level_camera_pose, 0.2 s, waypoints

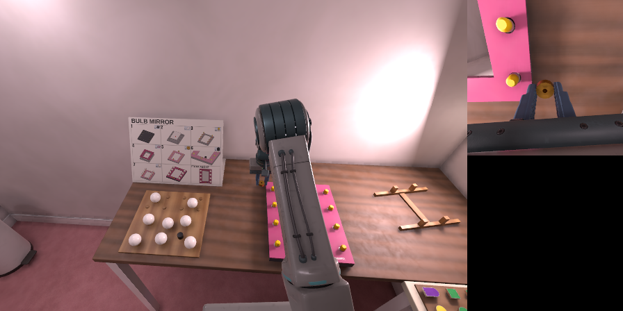R 119 708 623, 0 100 0, -100 0 1, 24. Base. Camera 782, 0 67 75, 100 0 0
R530677406500600500400500501024 B500500500

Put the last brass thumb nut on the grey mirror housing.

R543676406500600500400500503000
